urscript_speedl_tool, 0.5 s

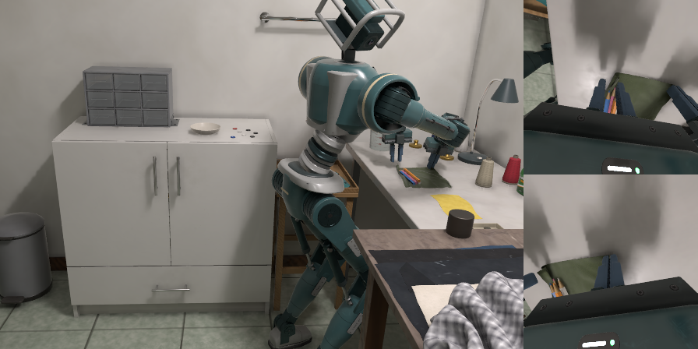R 729 636 1883, -12 96 23, 99 10 8, 2. L 576 609 1873, 9 100 0, 99 -9 7, 19. Base. Camera 1416, 1 35 94, 100 -4 0

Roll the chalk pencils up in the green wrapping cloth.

speedl(in_tool([0.000, 0.001, 0.002, 0.00, 0.00, 0.00]), a=5) # right
rq_move(253) # right
speedl(in_tool([-0.002, 0.010, 0.037, -0.07, 0.00, 0.00]), a=5) # left
rq_move(210) # left
set_base([0.000, 0.000, 0.000])
